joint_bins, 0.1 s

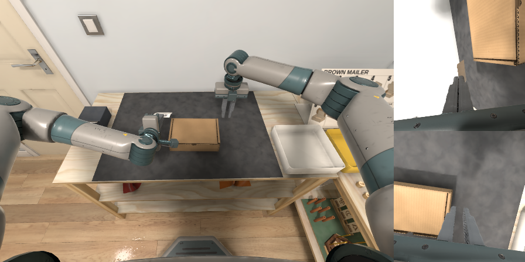R joints 76 27 -85 82 78 -87 56, 683 -150 138, 0 0 -100, -3 -100 0, 18. L joints 75 36 -115 128 -6 -89 19, 633 144 177, 91 -3 -42, -42 1 -91, 0. Torso joints 802. Base. Head -1 52. Camera 132 -1 718, 62 -1 -79, -2 -100 0

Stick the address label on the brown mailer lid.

128 128 128 128 128 128 128 36 126 115 131 124 132 120 127 0 127 128 128 128 128 128
